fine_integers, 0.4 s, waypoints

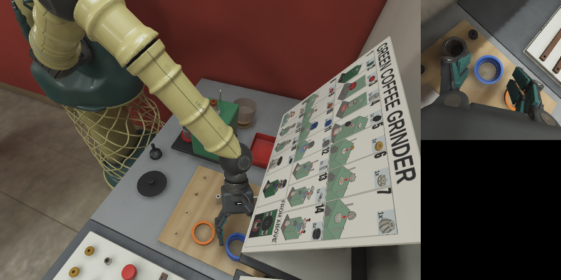R 860 -495 844, 25 -50 -83, -90 -44 0, 84. Camera 879 -715 1491, -26 61 -75, 93 37 -2
86015,-49454,84446,23245,-14533,7129,8439

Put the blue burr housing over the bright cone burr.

87011,-51447,81119,23247,-14539,7137,8491
